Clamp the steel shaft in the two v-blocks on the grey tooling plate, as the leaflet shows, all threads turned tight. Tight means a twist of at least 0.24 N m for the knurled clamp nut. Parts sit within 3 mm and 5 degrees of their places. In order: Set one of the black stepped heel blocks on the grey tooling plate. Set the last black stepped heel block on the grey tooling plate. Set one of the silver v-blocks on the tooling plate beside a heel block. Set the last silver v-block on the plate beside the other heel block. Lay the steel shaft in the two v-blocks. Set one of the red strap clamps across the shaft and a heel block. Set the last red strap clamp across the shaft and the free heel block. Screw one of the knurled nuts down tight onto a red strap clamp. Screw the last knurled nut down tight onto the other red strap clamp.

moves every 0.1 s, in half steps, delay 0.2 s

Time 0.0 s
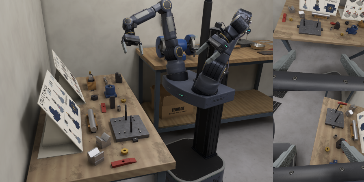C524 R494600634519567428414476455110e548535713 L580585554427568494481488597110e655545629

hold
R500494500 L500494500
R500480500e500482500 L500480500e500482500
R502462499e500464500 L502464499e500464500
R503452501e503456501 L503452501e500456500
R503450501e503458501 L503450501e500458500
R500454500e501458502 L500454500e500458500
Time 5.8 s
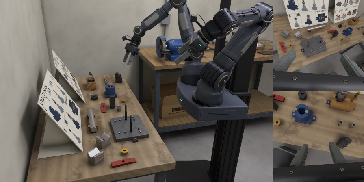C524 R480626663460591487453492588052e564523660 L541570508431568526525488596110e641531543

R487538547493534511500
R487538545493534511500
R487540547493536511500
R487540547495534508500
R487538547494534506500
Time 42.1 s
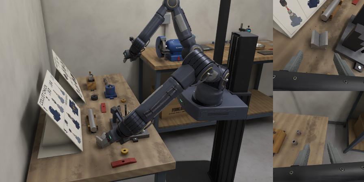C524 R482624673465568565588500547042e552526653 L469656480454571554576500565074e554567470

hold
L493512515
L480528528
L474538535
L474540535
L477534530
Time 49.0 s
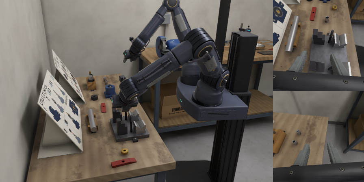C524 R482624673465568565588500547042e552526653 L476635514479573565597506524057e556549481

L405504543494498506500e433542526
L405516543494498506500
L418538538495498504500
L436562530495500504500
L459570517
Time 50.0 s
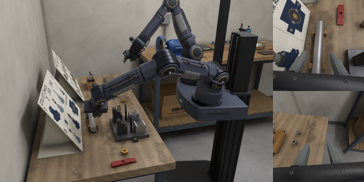C524 R482624673465568565588500547042e552526653 L442653530474576560596514525057e527573493

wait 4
L502498499
hold
hold
hold
L497514514500500500497
L491532529
L486542537
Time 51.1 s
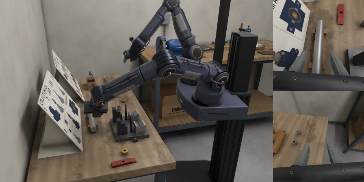C524 R482624673465568565588500547042e552526653 L442654530473576560596514525057e527573493

L486544537
L488540532498500501500
L492528524
L497514514
hold
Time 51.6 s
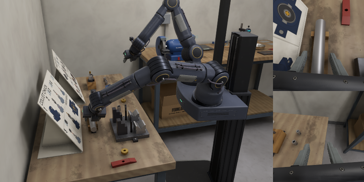C524 R482624673465568565588500547042e552526653 L438665539474576559596514525054e522580498

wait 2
L503498501500500500460
L503498501500500500460
L503498501500500500460
L502498499501500502460
L502498499501500502464
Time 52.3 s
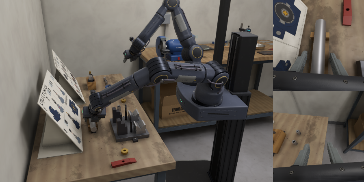C524 R482624674465568565588500547042e552526653 L437666540474576559596514525050e521582499

hold
L502486499
L502466499
L509436501
L519410500
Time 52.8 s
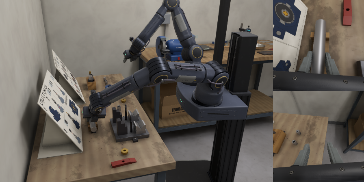C524 R482624674465568565588500547042e552526653 L437666540473576559596514525030e521582499

L534402494
L550406490
L565422487e552434473
L580438486
L593458486
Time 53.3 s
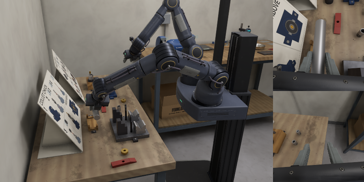C524 R482624673465568565588500547042e552526653 L446645538473576559596514525030e532561495

L599476485
L598486484
L600492483
L603494484
L601496485
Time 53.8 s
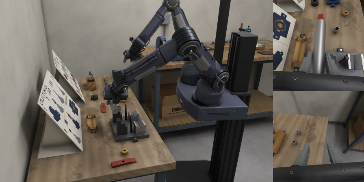C524 R482624673465568565588500547042e552526653 L471638534473576559596515525030e552546488

L594508483
L583526487e541500477
L559538492
L528540496
L508528499
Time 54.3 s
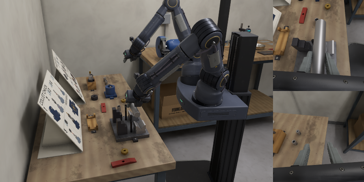C524 R482624673465568565588500547042e552526653 L493641530473576559596515525030e564542484

hold
hold
L504492501
hold
hold
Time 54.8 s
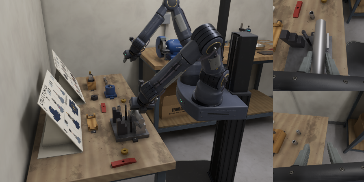C524 R482624673465568565588500547042e552526653 L497648529473576559596514525030e563545481

hold
L503494501
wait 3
L502504499502502499500
L502512499
L502514499
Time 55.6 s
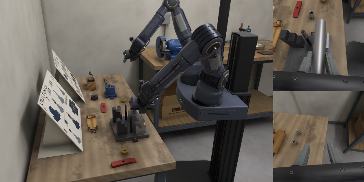C524 R482624673465568565588500547042e552526653 L497649529474576559596514525030e563546481

L502510499
L503508501
L502508499
L502508499
L502506499
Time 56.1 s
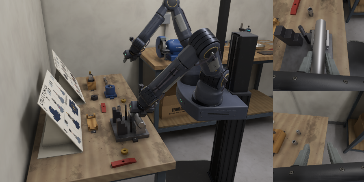C524 R482624673465568565588500547042e552526653 L497654529474576560596514524030e560549479

L503502501
hold
L502498499500500500500
hold
L501502502500500500520
hold
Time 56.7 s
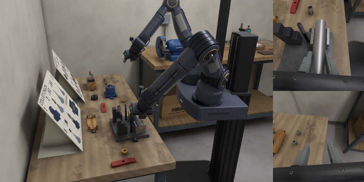C524 R482624673465568565588500547042e552526653 L497656529474576560596514525030e559551478

hold
hold
hold
hold
L506496498
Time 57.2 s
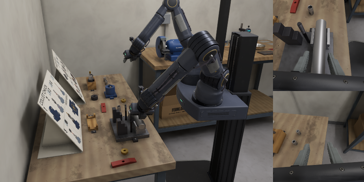C524 R482624673465568565588500547042e552526653 L496656529474576560596514525050e559551478

L512478485
L514456474
L507432478499502498500
L492418495
L465428527503502497500
